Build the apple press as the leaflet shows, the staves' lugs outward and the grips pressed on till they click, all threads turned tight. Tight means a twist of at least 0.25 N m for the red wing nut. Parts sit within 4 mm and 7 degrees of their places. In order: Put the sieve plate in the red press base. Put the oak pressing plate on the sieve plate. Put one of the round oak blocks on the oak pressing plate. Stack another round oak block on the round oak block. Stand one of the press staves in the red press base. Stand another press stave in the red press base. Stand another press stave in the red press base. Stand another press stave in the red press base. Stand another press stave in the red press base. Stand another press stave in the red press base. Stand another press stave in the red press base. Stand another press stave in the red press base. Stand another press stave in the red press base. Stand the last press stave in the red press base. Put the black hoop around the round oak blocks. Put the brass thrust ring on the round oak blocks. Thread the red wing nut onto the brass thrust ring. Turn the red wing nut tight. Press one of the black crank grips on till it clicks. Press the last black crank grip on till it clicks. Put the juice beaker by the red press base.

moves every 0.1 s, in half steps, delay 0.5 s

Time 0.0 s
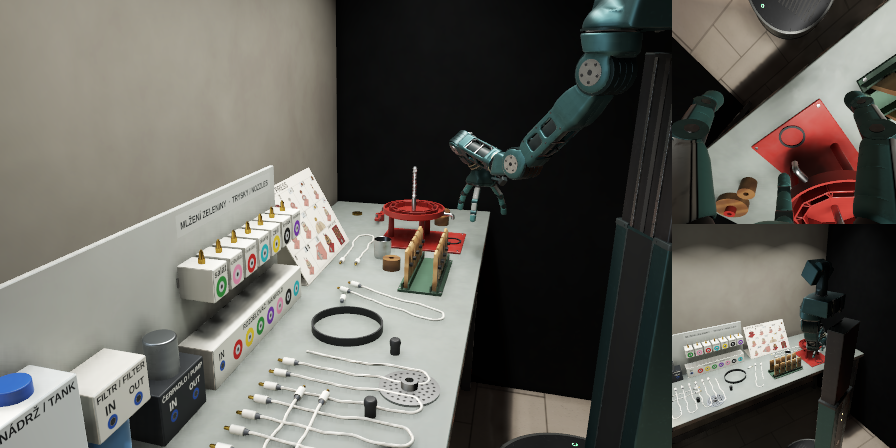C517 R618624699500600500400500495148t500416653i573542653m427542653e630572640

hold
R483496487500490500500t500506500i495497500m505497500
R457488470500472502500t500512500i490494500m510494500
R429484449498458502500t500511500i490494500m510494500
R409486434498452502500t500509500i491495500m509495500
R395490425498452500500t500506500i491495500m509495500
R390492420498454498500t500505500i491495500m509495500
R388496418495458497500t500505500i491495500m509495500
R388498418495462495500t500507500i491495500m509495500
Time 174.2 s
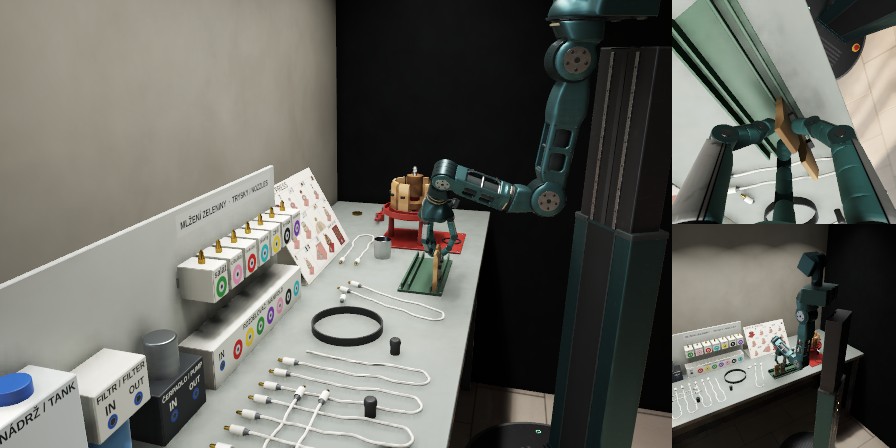C517 R569633626506600498520497402015t500484651i515509651m488507651e633588601

Rt500511492i481489489m517490490
Rt500517488i472484481m525485483
Rt500517490m521488486
R500498500t500515491i473485482m519489486
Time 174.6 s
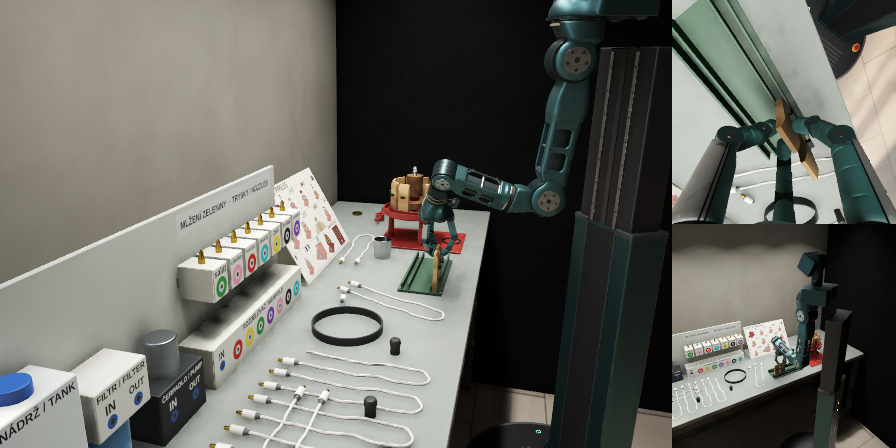C517 R569633626506600498520497402018t500486653i517510653m485509652e633588601

R500492500m518490487
R500484500t500513492
R500472500
R500464500
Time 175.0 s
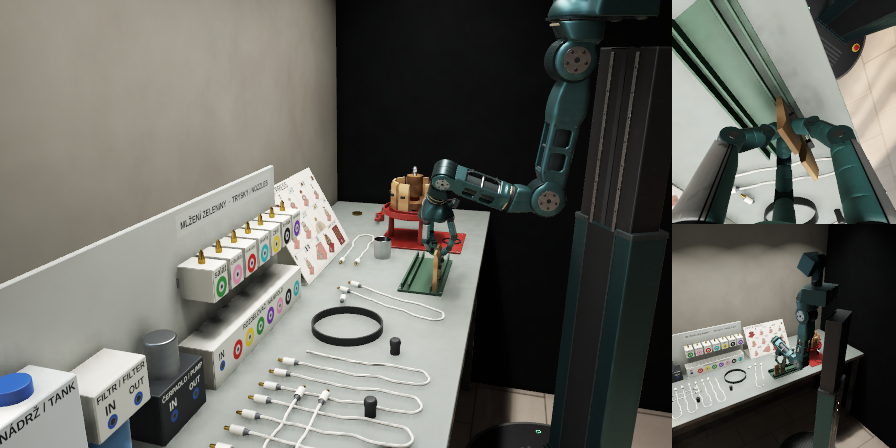C517 R569633626506600498520497402007t500492649i516509652m493504649e633588601

R500464500
R500470500
R500484500
R500494500
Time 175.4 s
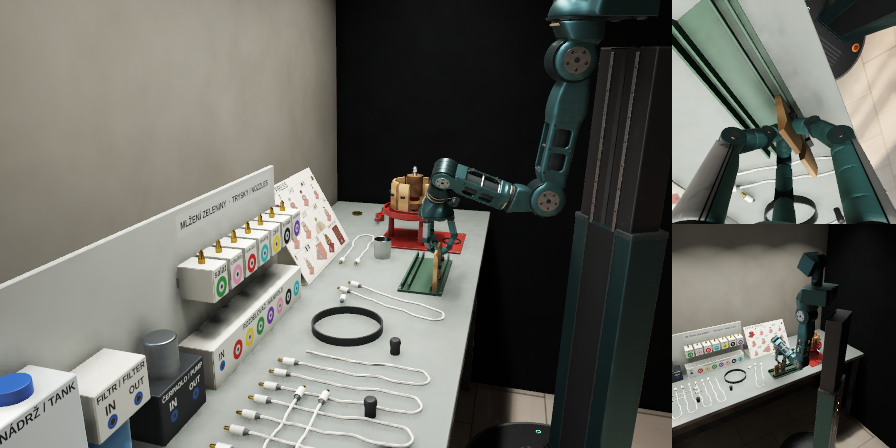C517 R569630626506600498520497402006t500493649i516509652m493504649e633588601

hold
hold
R498488536500514500500
R498476574500530502500
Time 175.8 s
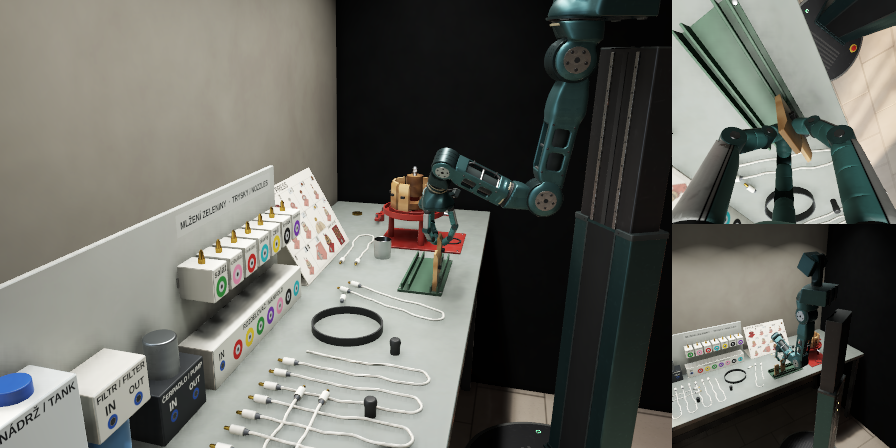C517 R569624626506600498520497402006t500493649i516509652m493504649e631588601

R495466606500542502500
R496464620498548502500
R494458632498552502500
R494456634496554502500
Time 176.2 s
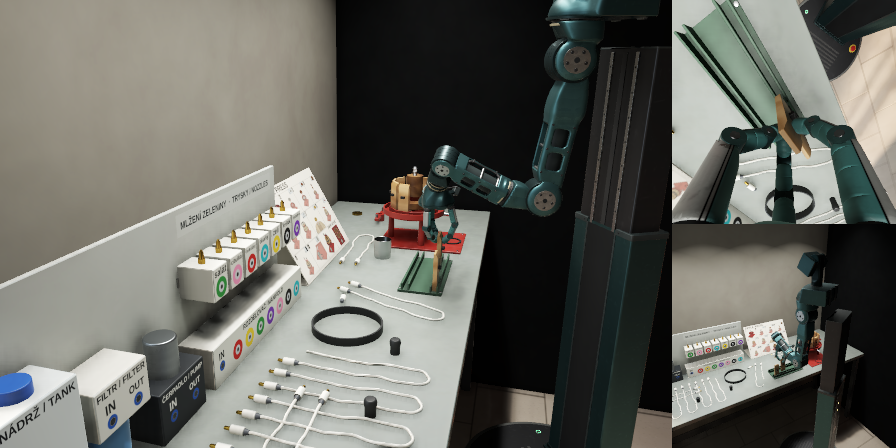C517 R569623628506600498517497401006t500493649i516509652m493504649e630588602

R495456636494554500500
R497456636494554500500
R498454634496552500500
R500454632496550500500
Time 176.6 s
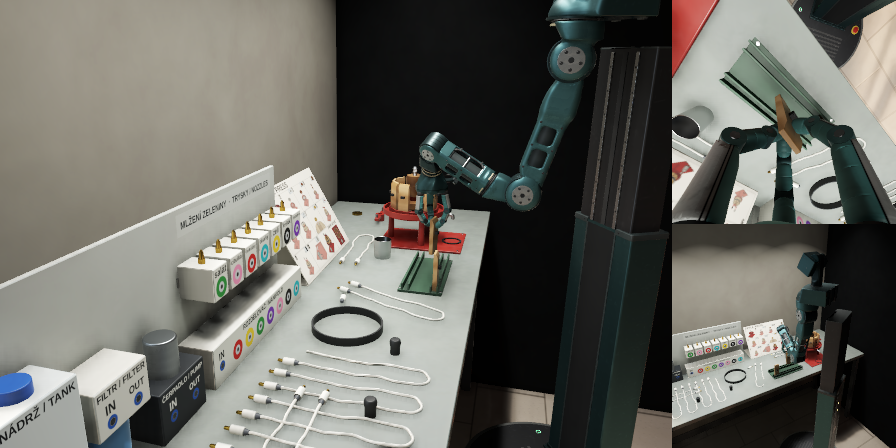C517 R568615652503600495484495401006t500493649i516509652m493504649e618584611

R502456628498552502500
R504460620502554502500
R505470602504554502500
R504482580504550502500
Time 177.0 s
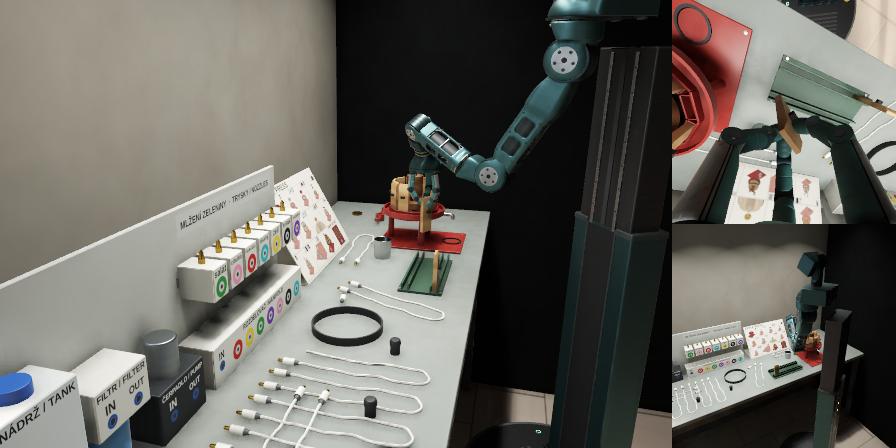C517 R567606680500599489448491415006t500493649i516509652m493504649e604574631

R504500546502532502500
R501512516502514502500
R500516498
R498510496
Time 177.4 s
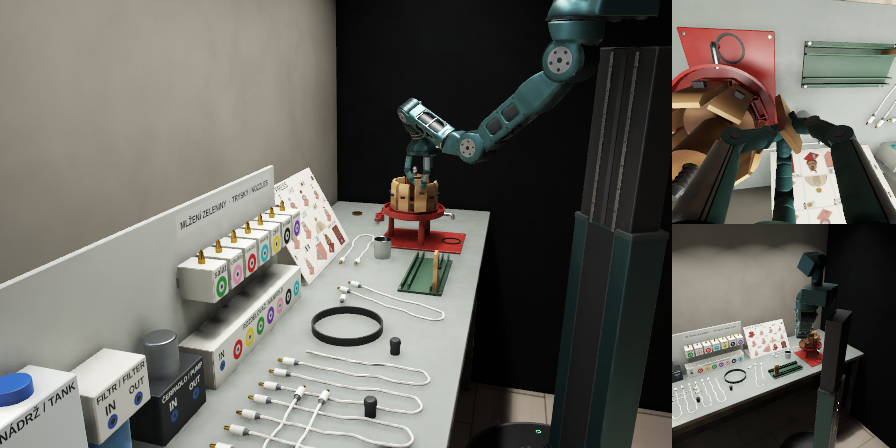C517 R568598705494599490421489440006t500493649i516509652m493504649e598557651

R500506498
hold
hold
hold
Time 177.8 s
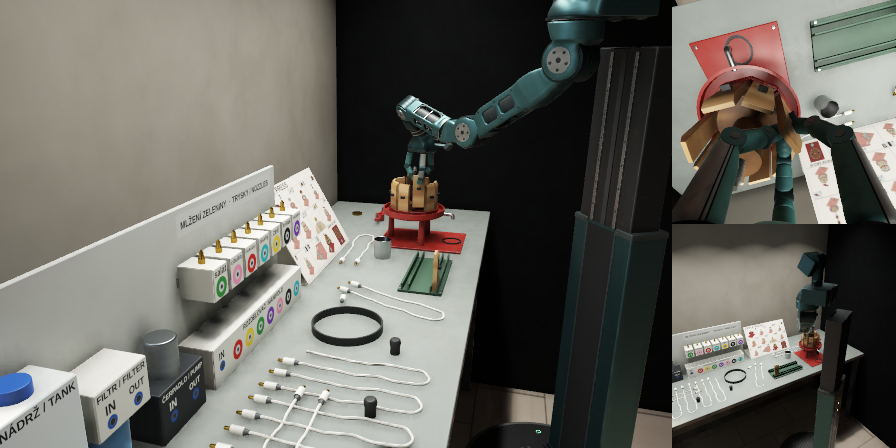C517 R568600711492599492413489453006t500493649i516509652m493504649e597552655

R498502504500498498500
R498506506
R498508504500498498500
R500508502
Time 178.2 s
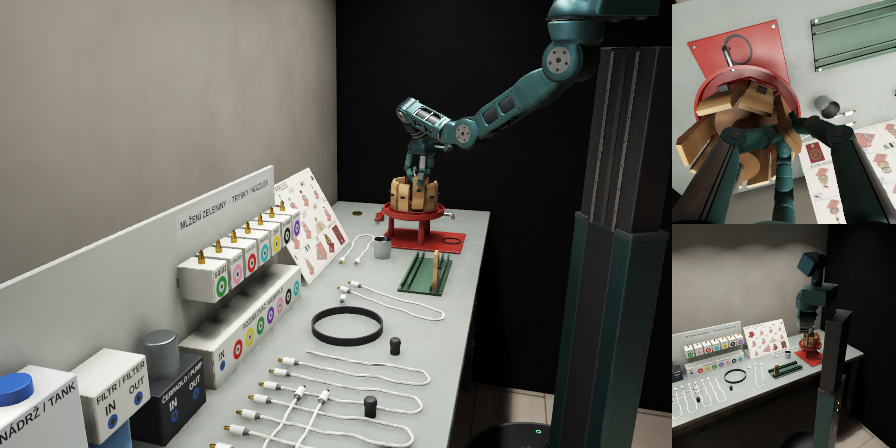C517 R568601711492599492413489452006t500493649i516509652m493504649e597553655

hold
hold
hold
hold
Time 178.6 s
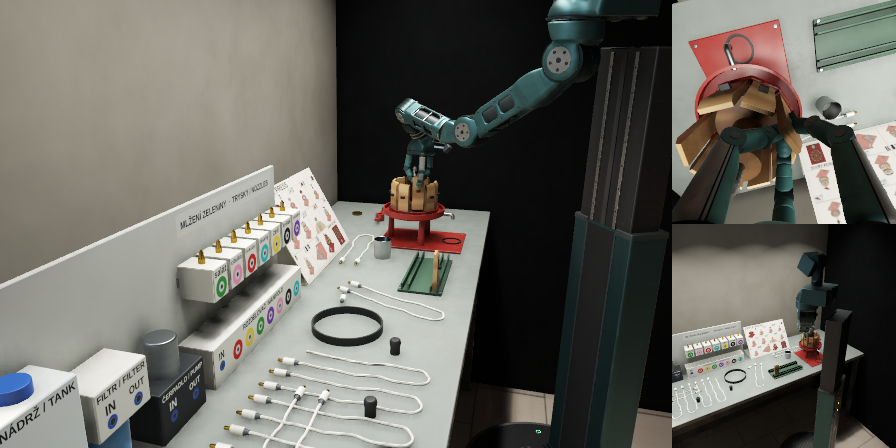C517 R568602711493599492413490451006t500493649i516509652m493504649e597551656

R498502500498500502500
R498504500
R500508500
R500510500
R500512500
R500512500
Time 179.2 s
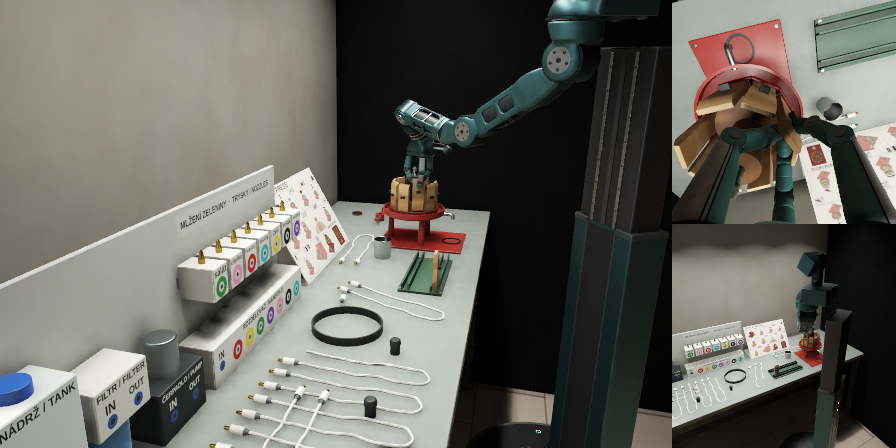C517 R568602712493599492413490451006t500493649i516509652m493504649e597551656

R502512498
R502512498
R500512500
R500512500
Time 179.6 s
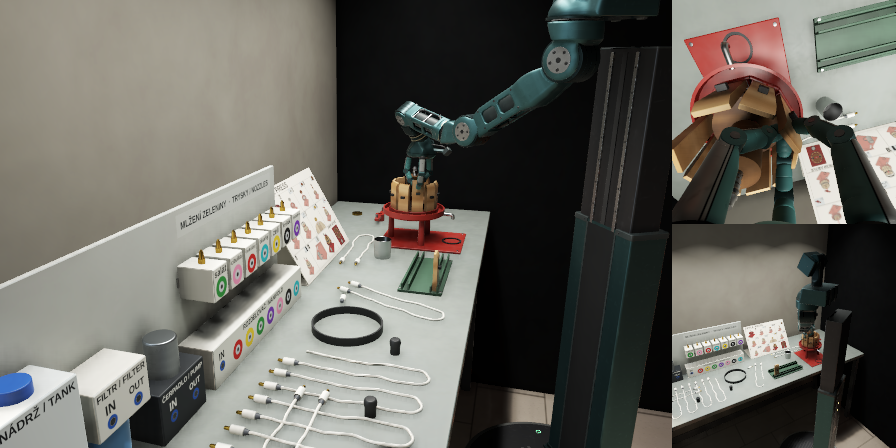C517 R568604712492599491413489451006t500493649i516509652m493504649e597551656

hold
hold
R500502500
Rt500509495i477487487m513492491
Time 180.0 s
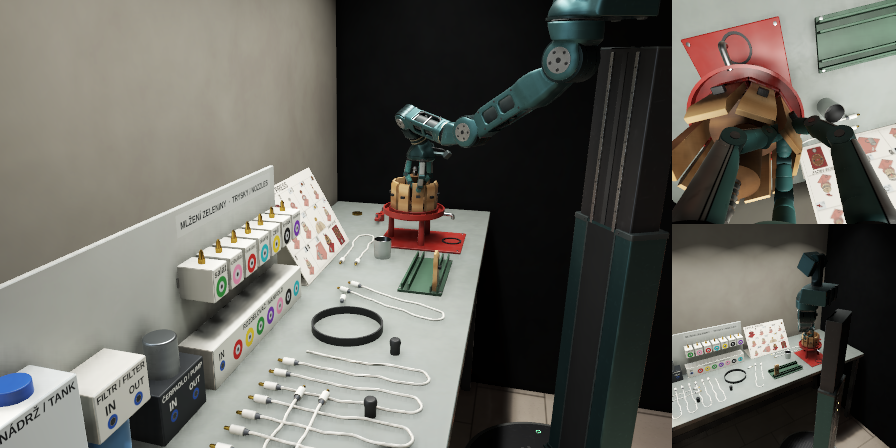C517 R568607711492599491413489451006t500493649i516509652m493504649e597552656

Rt500498500i489493495m502499499
Rt500489503i499499499m491505503
Rt500487504i501501500m489506504
Rt500487504m488507504
Rm491505503
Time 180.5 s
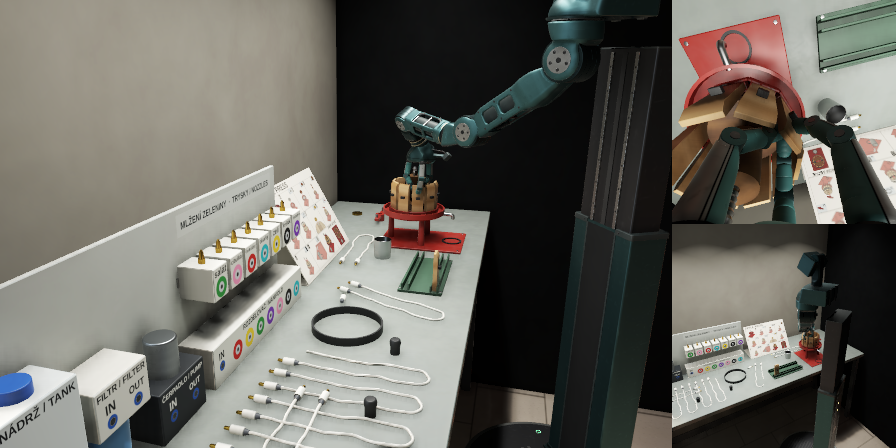C517 R568608712492599491413489451006t500493649i516510652m493504649e597552656

R500496500t500493500i505503500m493504501
R500490498t500496499m496502500
R500482498
R500478500
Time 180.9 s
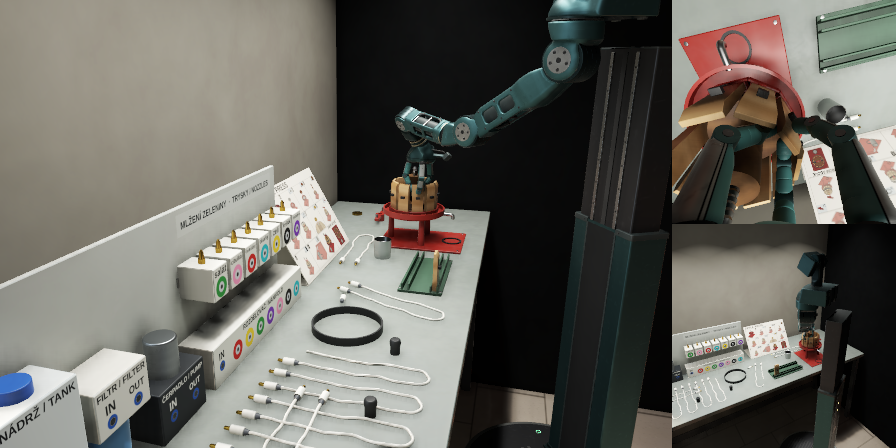C517 R568608712492599491413489451024t500479653i517510652m483510652e597552656

R500468500
R500460498500498500500
R495456478500482498500
R490460450500460494500
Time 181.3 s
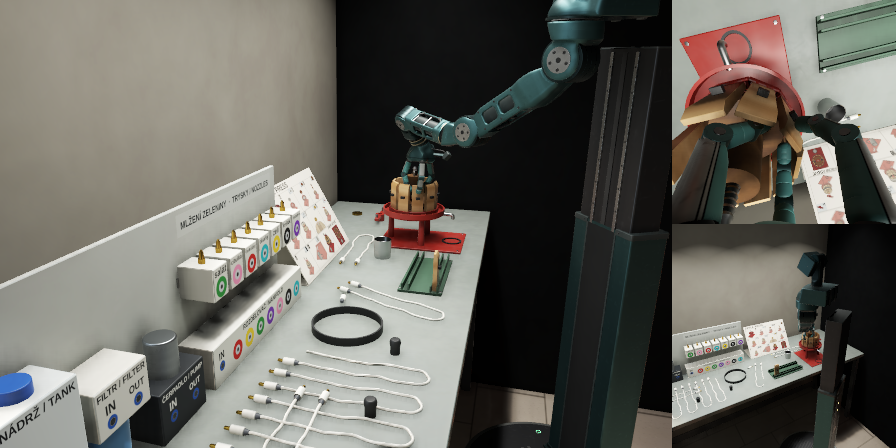C517 R568606711492599491413489451034t500474652i522512652m478513653e597552656

R484478419498442492500
R483498397496434492500
R484518379496432494500
R488528370498436496500
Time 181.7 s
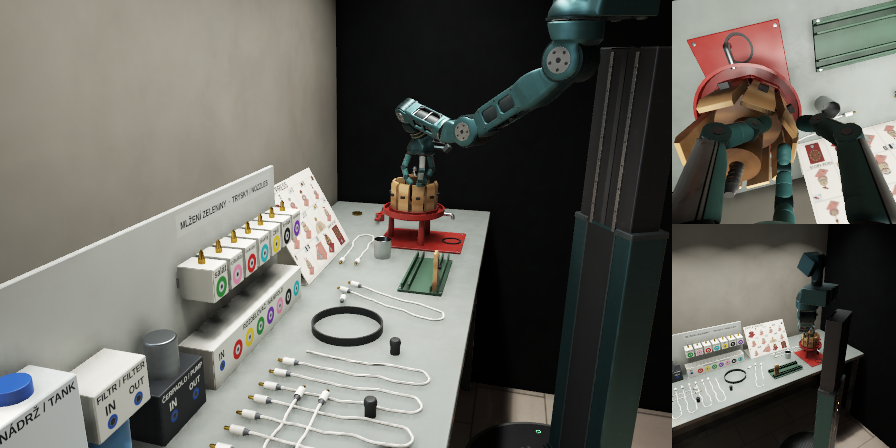C517 R568599710493599491416489447035t500474652i522513652m478513653e597552655

R493532364500444498500
R497534362502452502500
R501536360504460504500
R503536360506464504500
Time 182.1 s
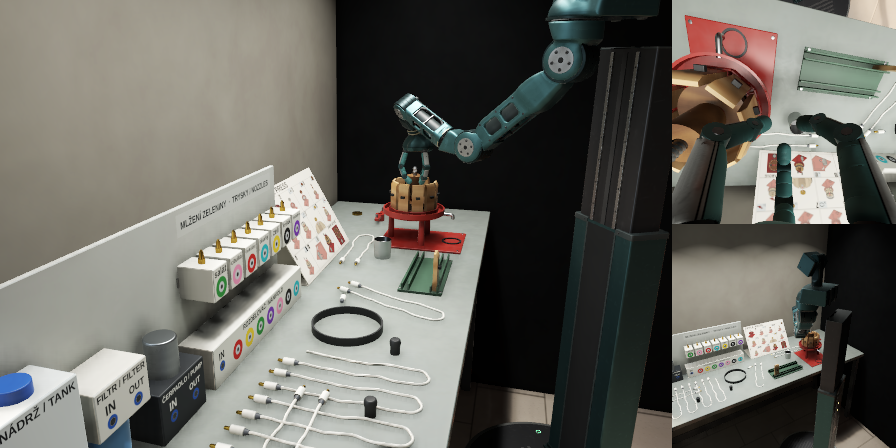C517 R564598687503599488450492414035t500474652i522513652m478513653e597565641

R503536362506466502500
R503538362504468502500
R506540366502468502500
R506542370500468502500
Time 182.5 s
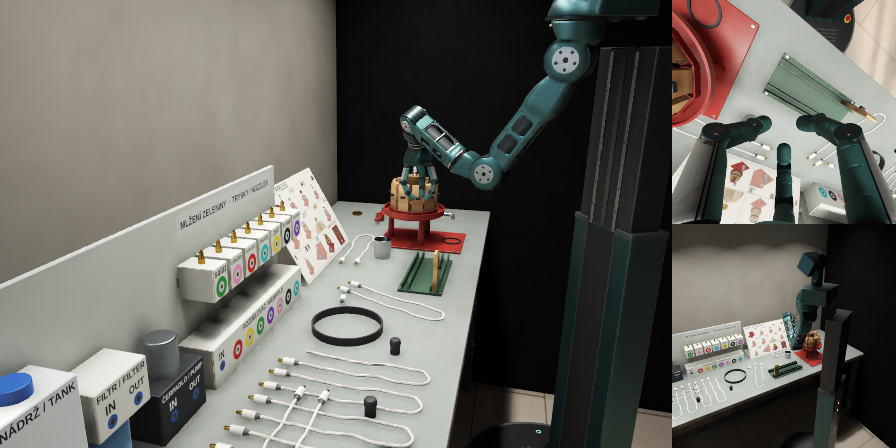C517 R564604662506600492478494403035t500474652i522513652m478513653e606578620

R504542384498470500500
R505540400496474500500
R503534436496484500500
R499528474
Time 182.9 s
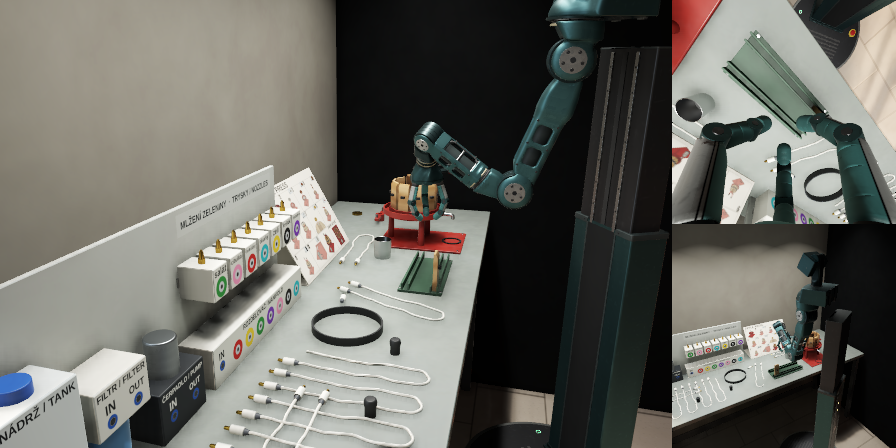C517 R565613631506600499505498400035t500474652i522513652m478513653e619585605

R498520496
R498512502
hold
hold
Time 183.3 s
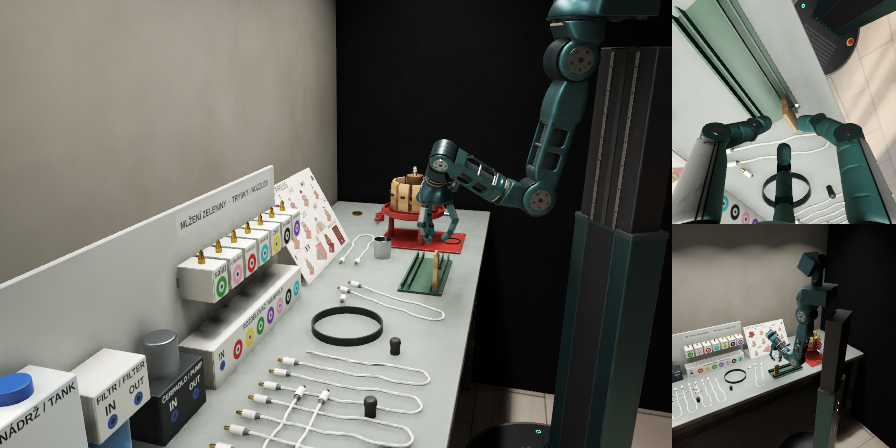C517 R566620614506600499520498402035t500474652i522513652m478513653e627587600

R500500500
hold
R500502500
R498516500
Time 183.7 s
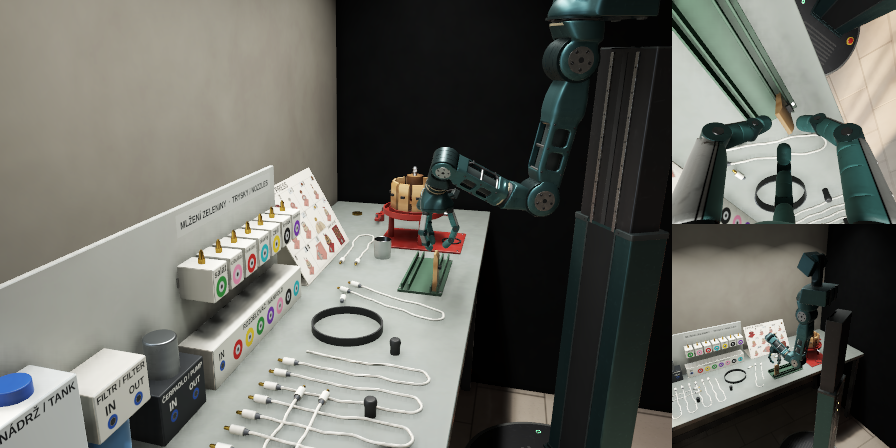C517 R566623613506600498521497402035t500474652i522513652m478513653e628587600

R496532498500502500500
R496538498
R498534498
R500526500
R500518500t500501500i499499500m502499500
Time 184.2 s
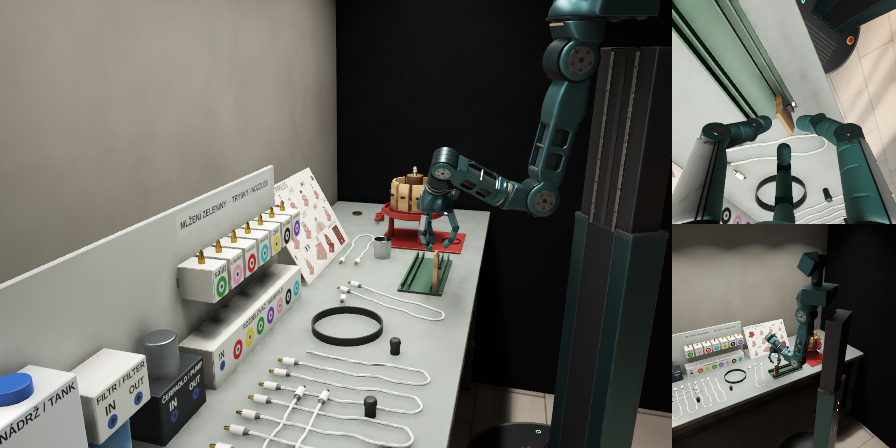C517 R566624613505600498521497402035t500474652i522513652m478513653e628587600

R500512502t500504500i496498500m505497500
R500508500
R500506500t500504500i496498500m505497499
Rt500504500i496498500
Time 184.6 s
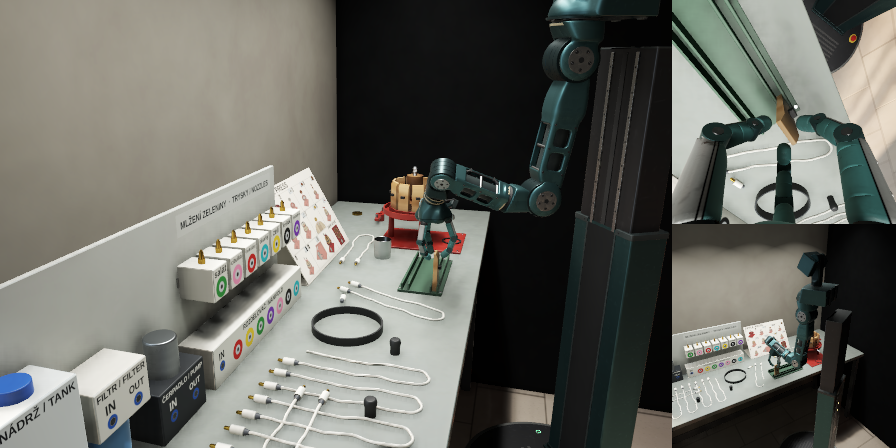C517 R565631613506600498520497402035t500474652i522513652m478513653e630588600

Rt500504498i494497497m506496497
Rt500501500i499500500m501500500
Rt500504501i497498501m503498501
Rt500502501i502501501m498501501
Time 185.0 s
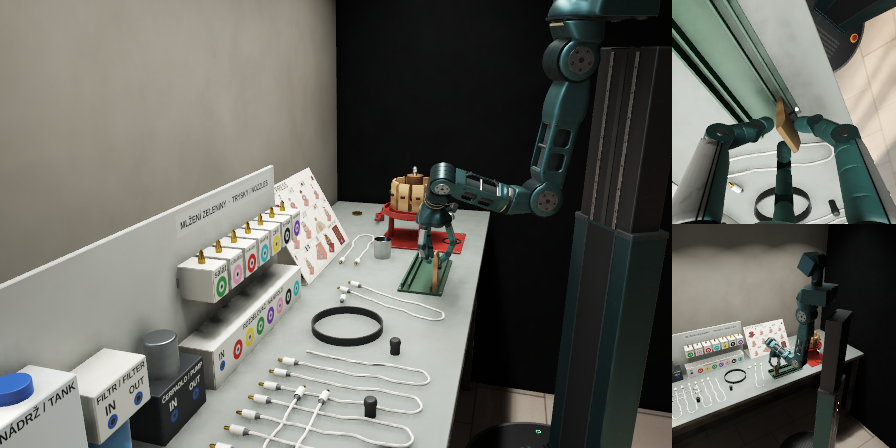C517 R565633613506600498520497402026t500478652i519511652m482510653e630588600

Rt500504500
Rt500505500
Rt500505500
Rt500505500
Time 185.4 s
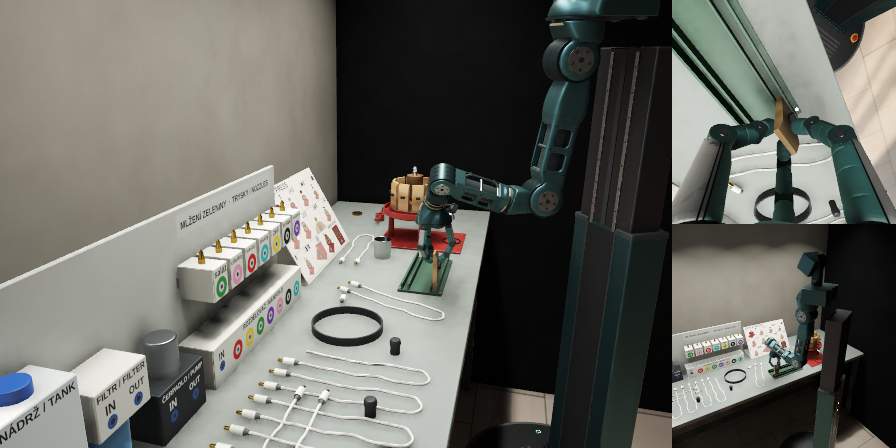C517 R565633613506600498520497402020t500481652i516509652m485509652e630588600

Rt500505500
Rt500503498i496497498m504498498
Rt500510494i485491492m514492493
Rt500516489i476486485m522487486
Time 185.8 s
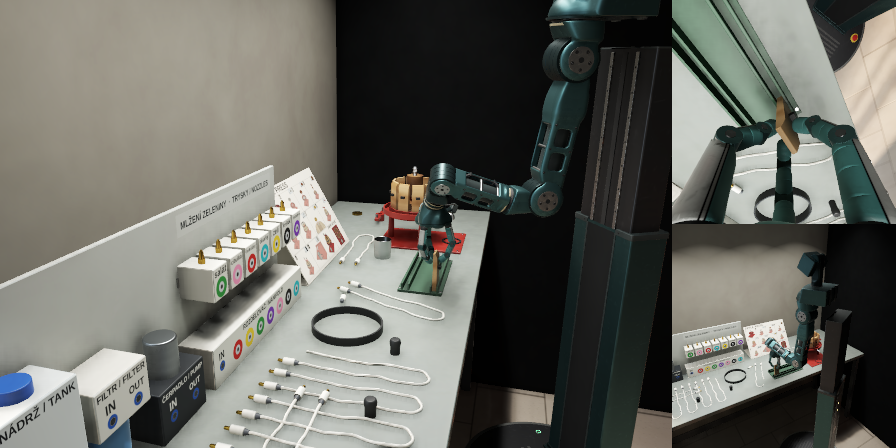C517 R565633613506600498520497402019t500487653i518510653m484509652e630588600

Rt500518489i474485483m522487485
R500498500i473485482m515491490
R500492500i474485484m516491489
R500484500
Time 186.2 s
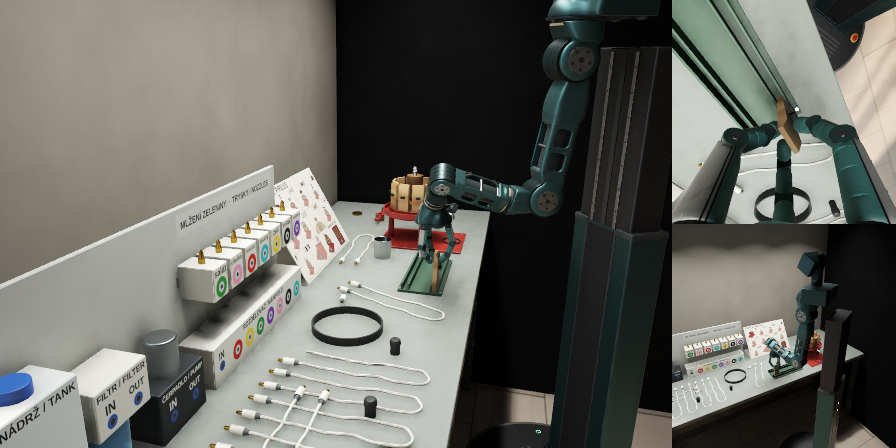C517 R565633613506600498520497402013t500490652i517510652m488507650e630588600

R500476500
R500468500
R500464500
R500468500
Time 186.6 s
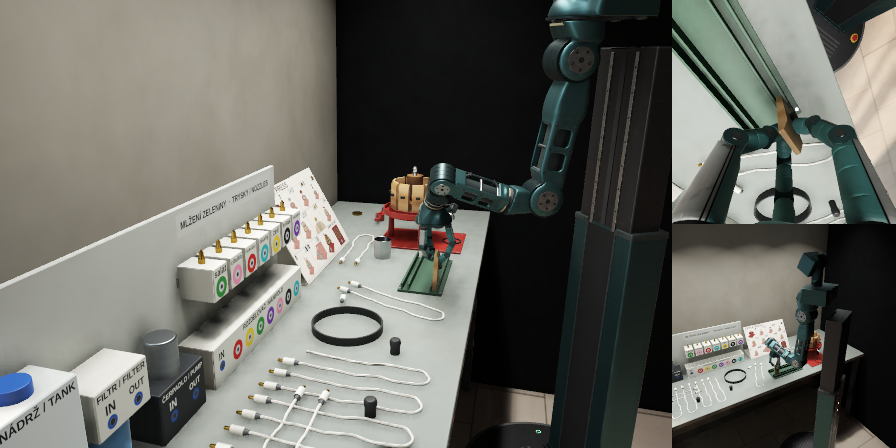C517 R565632613505600498520497402006t500494650i517510652m493504648e630588600

R500480500
hold
hold
hold
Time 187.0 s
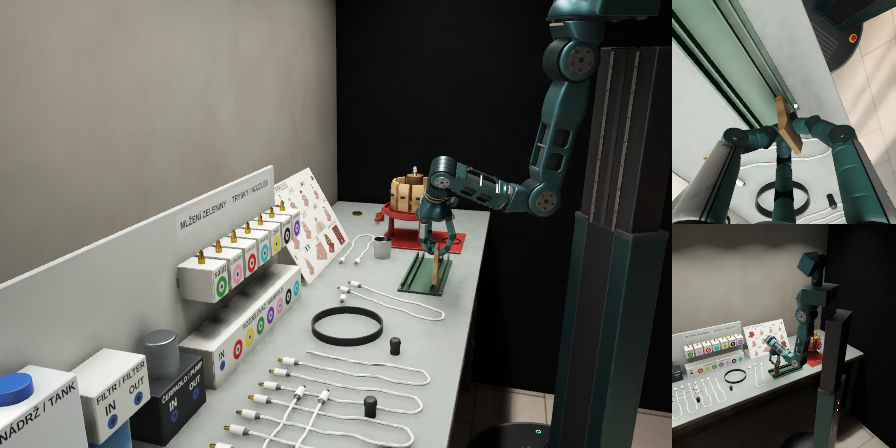C517 R565626613505600498520497402006t500494650i517510652m493504648e629587600

R477498529502534508500
R453496560503570516500
R432496587501588522500
R423502600499588522500
R417508608497588524500
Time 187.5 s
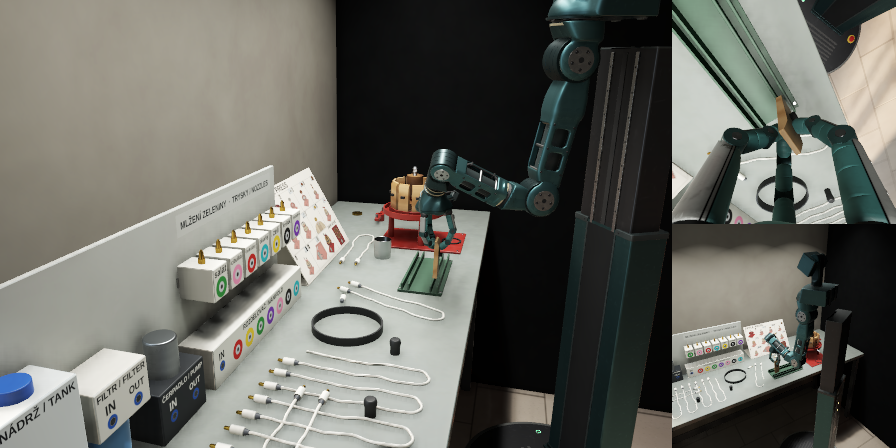C517 R565624613505600498520497402006t500494650i517510652m493504648e628587600

R419512610495588524500
R425508612493588524500
R431500611491588524500
R437490611489588525500
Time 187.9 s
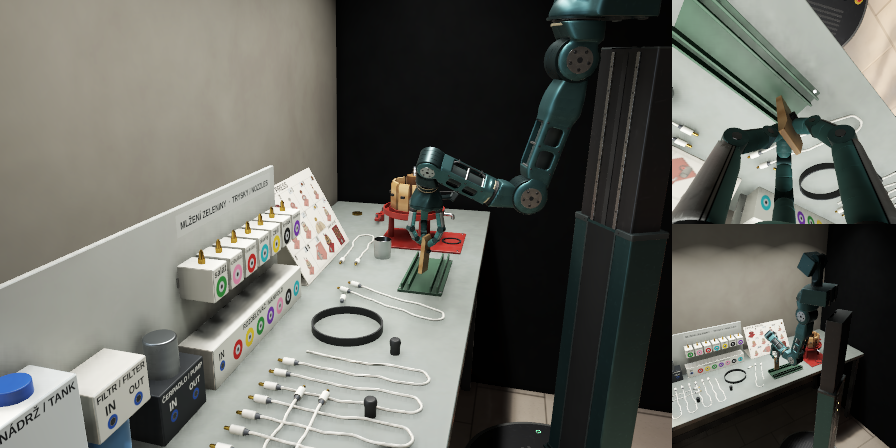C517 R555623626493600499474497404006t500494650i517510652m493504648e614584604

R445480611489590523500
R455466608487592519500
R467454604485592517500
R481442601485592515500
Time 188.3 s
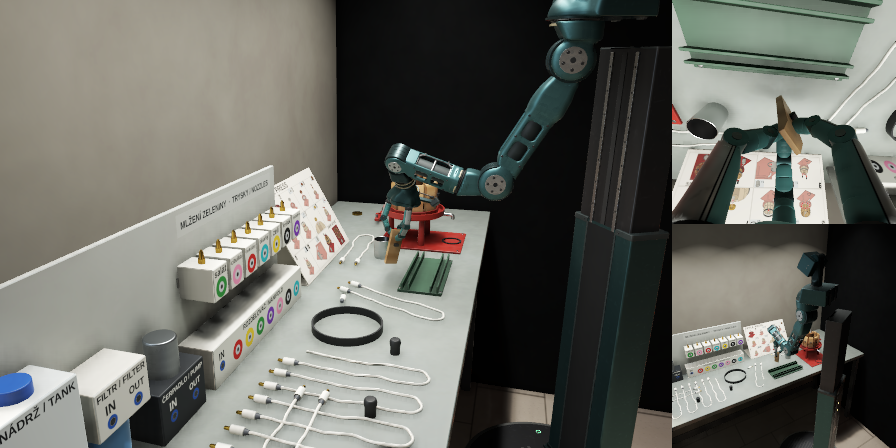C517 R536625652476597504419482444006t500494650i517510652m493504648e597575616

R493432596483594511500
R507420594482594507500
R520414589482594505500
R532410587484594505500
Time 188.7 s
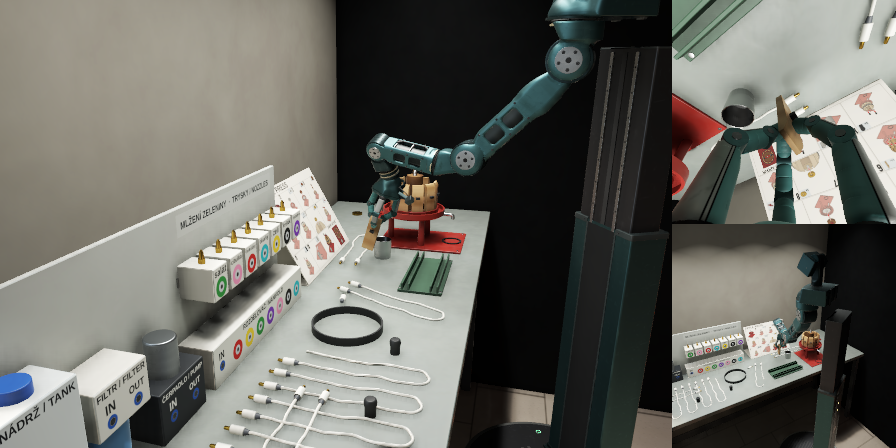C517 R526619674468594514406467505006t500494650i517510652m493504648e585559633

R540408584486594507500
R548410582488594507500
R556414581490594506500
R566420579492594504500
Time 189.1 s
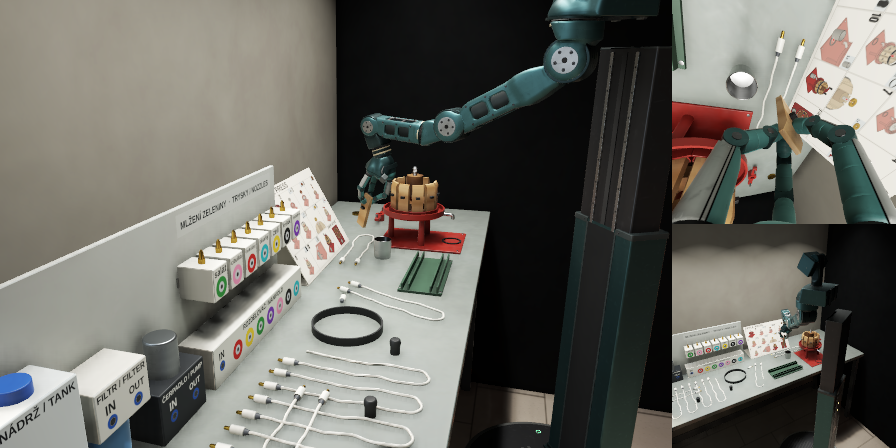C517 R526606692473594522427466559006t500494650i517510652m493504648e580537650

R576430576494594504500
R588444572496594502500
R597456565496594502500
R603470553498596500500
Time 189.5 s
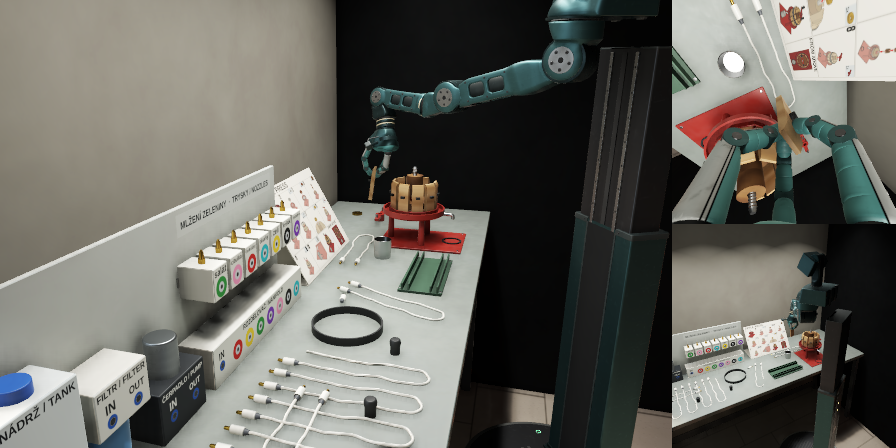C517 R535587709486595526481471594006t500494650i517510652m493504648e586524663

R604484541498596500500
R601504525498596498500
R595522513496594498500
R582542506496594500500
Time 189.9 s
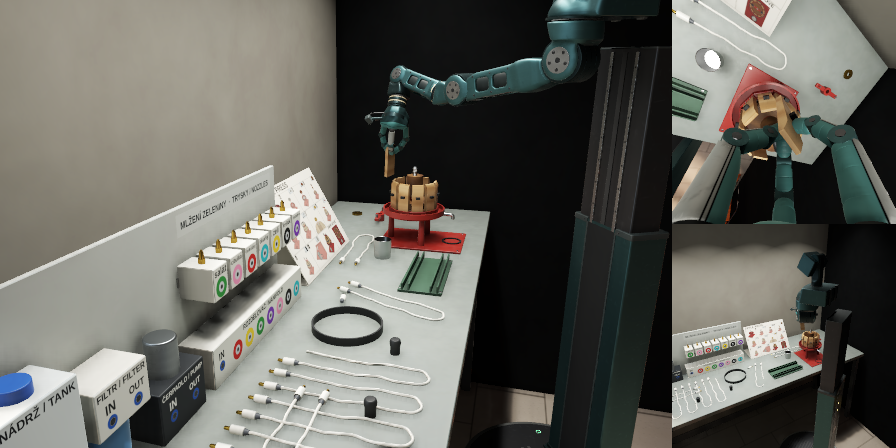C517 R552574725501596527545475586006t500494650i517510652m493504648e596525670

R568558503498594504500
R546574506500594508500
R524584509503594514500
R502584508503592518500
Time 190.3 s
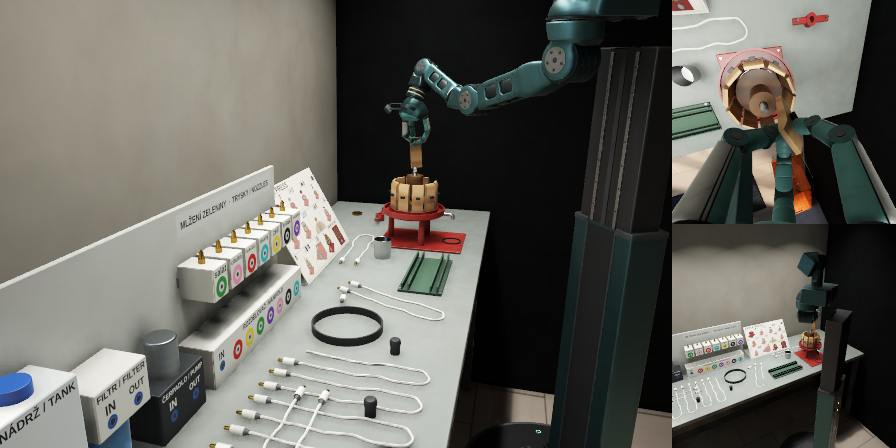C517 R573572732517597518589477539006t500494650i517510652m493504648e607535672

R490578504503586520500
R488556503503554514500
R492534500502522506500
R498516500
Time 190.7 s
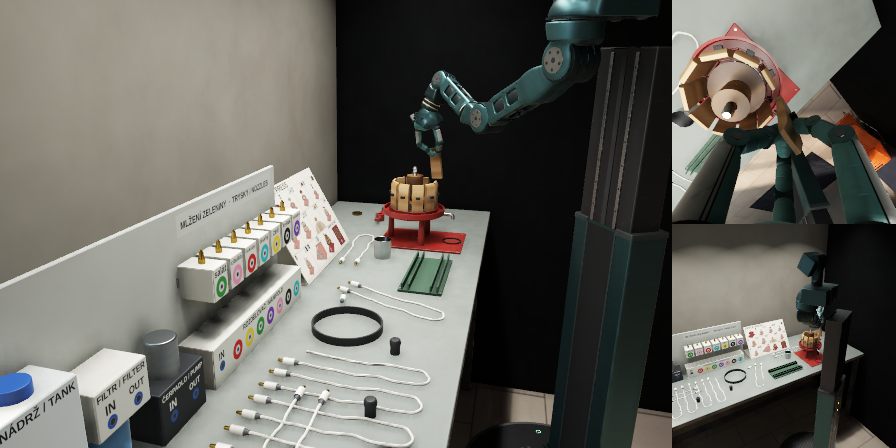C517 R586585733520598503595481476006t500494650i517510652m493504648e614548668

R500512498
hold
hold
hold
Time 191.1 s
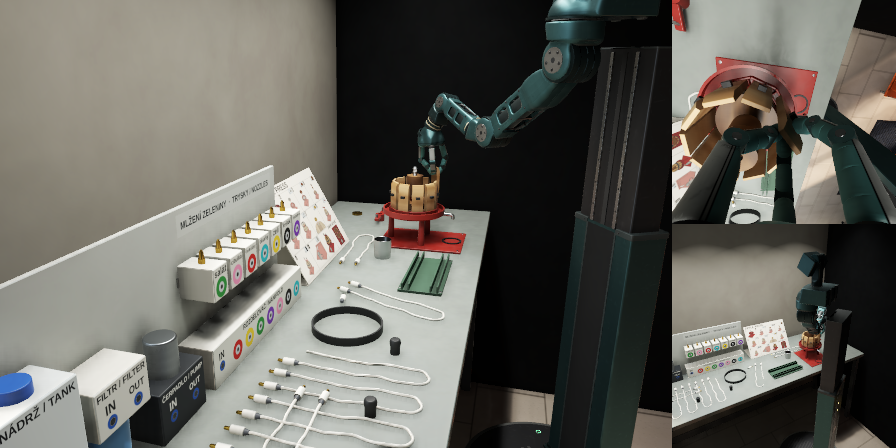C517 R584598734509600497574491433006t500494650i517510652m493504648e615554664

R496502498
R494504496
R494506496
R498506496
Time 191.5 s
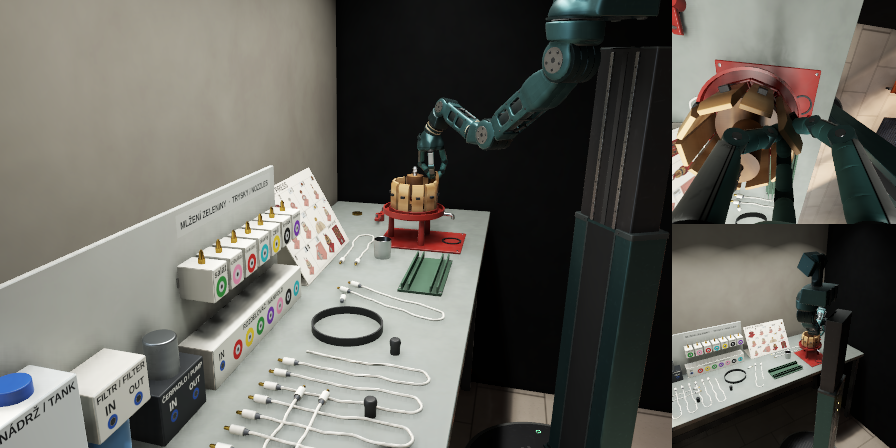C517 R584601734509600497574492433006t500494650i517510652m493504648e615555663

R500504498
R500502500
hold
hold
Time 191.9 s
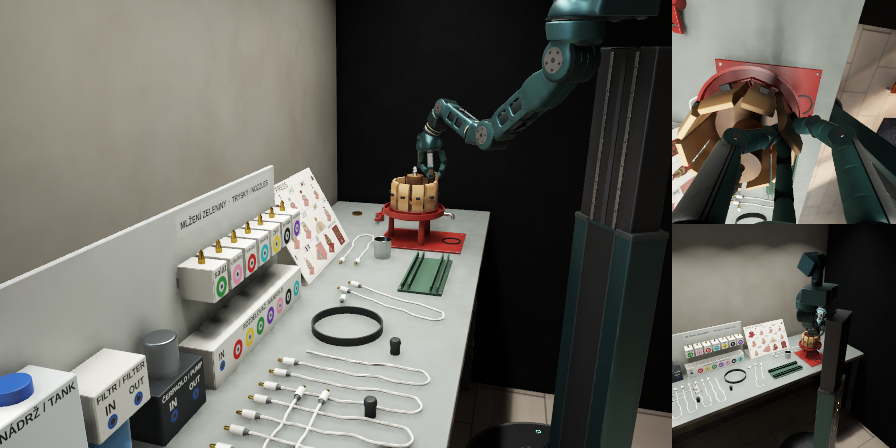C517 R583601733509600497574492433006t500494650i517510652m493504648e615555663

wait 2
R500502498500502500500
R500506498
R500510498
R500512500
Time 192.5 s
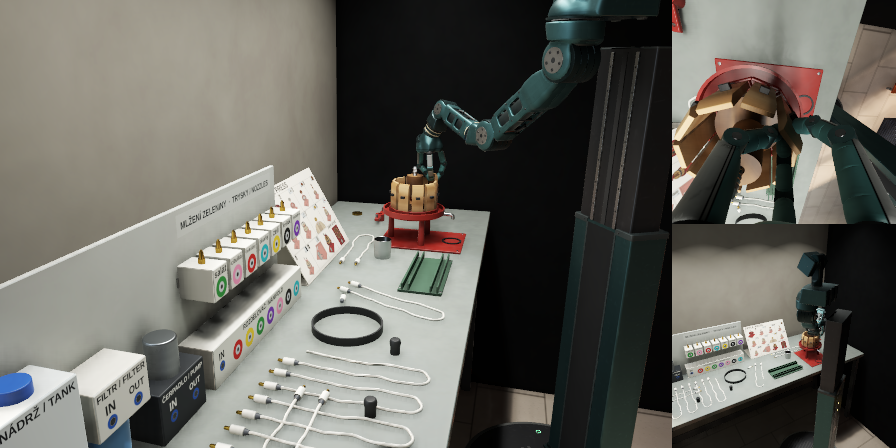C517 R583602733509600497574492433006t500494650i517510652m493504648e615555663

R500512500
R500512500
R500512500
R500512498
R500512498
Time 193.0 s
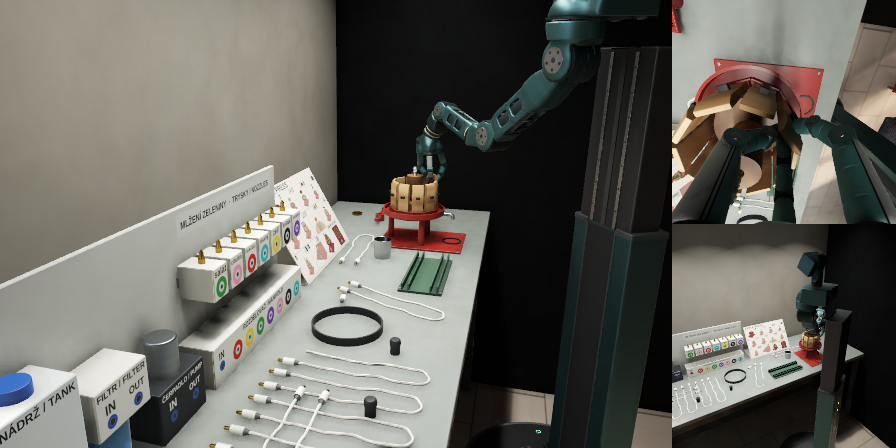C517 R583604733509600497573491432006t500494650i517510652m493504648e615556662

R500510500
R500506500
hold
hold
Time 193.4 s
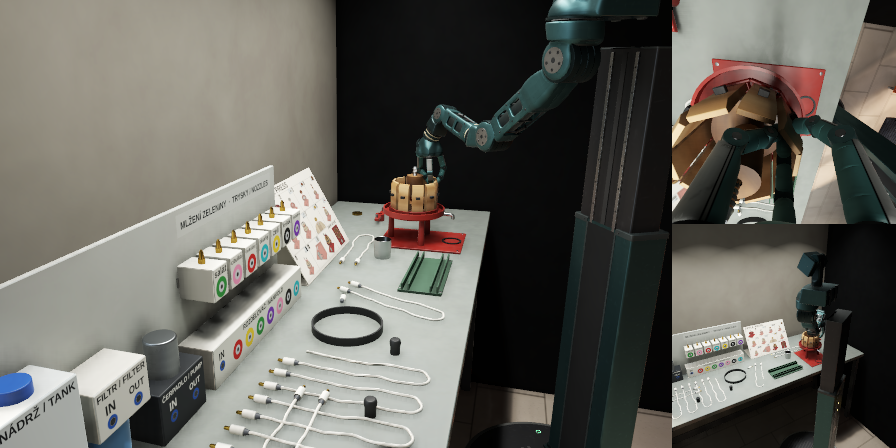C517 R583606733509600497573491432006t500494650i517510652m493504648e615556662

Rm515491489
Rt500507495i481489489m509495494
Rt500495500i492495497m497501501
Rt500487503i500500501m490506505
Rt500487503m489507505
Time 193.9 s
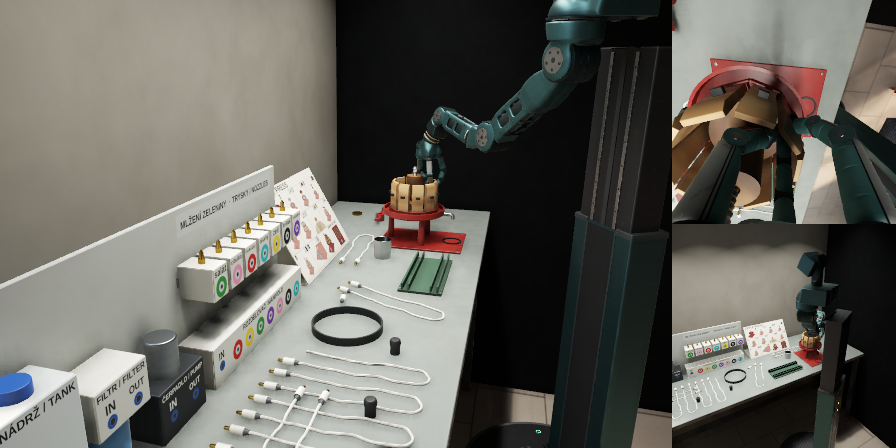C517 R583608733509600497573492432006t500493650i517510652m493504648e615557662

Rt500488503m489506505
Ri501501500m493504502
R500494500t500494500i505503500m494503500
R500488500
R500480500
R500474500
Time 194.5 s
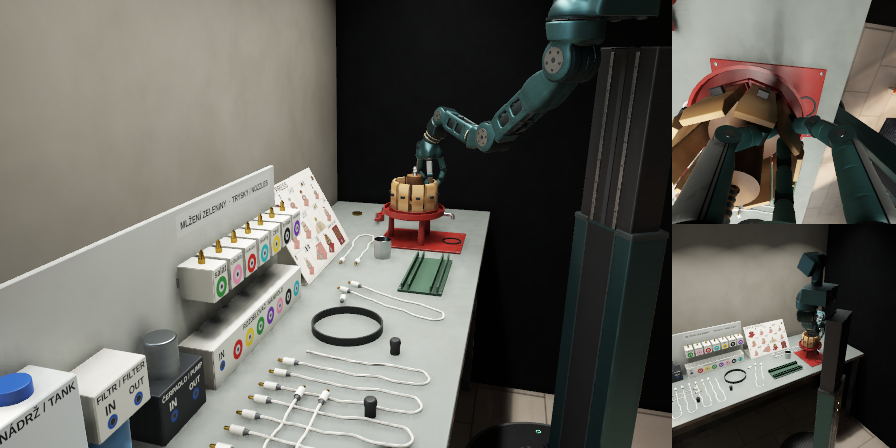C517 R583608733509600497573491432021t500481652i517510653m485509652e615557662

R500464500
R500456496500504502500t500497500i503502500m497502500
R501448476500518502500t500492500i508504500m493504500
R502446452498528500500t500487500i512507500m488507500
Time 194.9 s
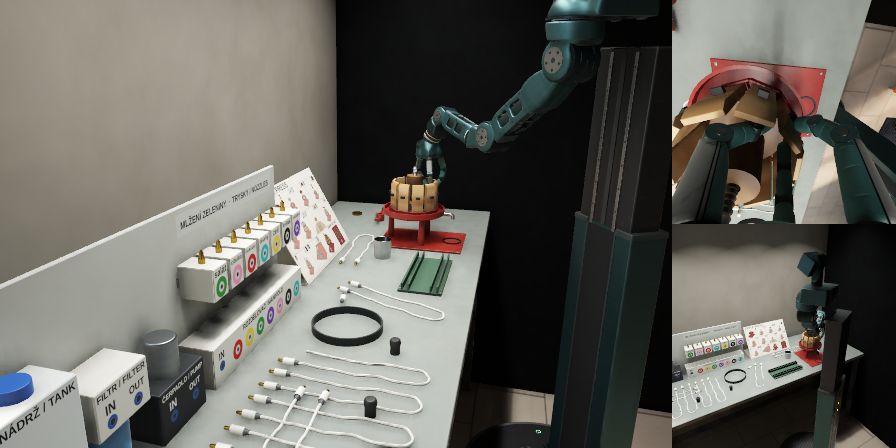C517 R583607733509600497573491432033t500475653i521512653m478512653e615556662

R494448426498524500500t500483500i515509500m485508500
R484452409496510500500t500482500i516509500m484509500
R469462391494490500500t500482500i516509500m484509500
R456472382494472500500t500482500i517510500m483510500
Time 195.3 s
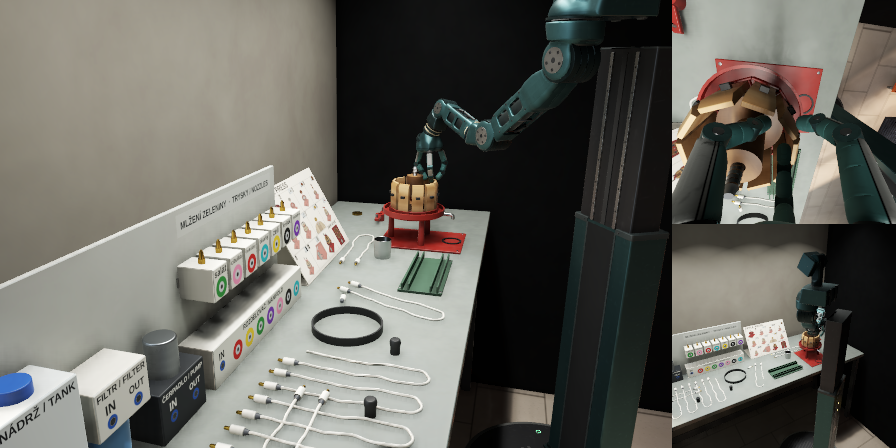C517 R583599733508600497572492431038t500473653i523513653m477514652e615557662

R448482374496460502500t500482500i517510500m483510500
R442488373496454502500t500482500i517510500m483510500
R440492373496452502500t500482499i516509499m484509499
R438496373498452502500t500485500i515509499m484509499
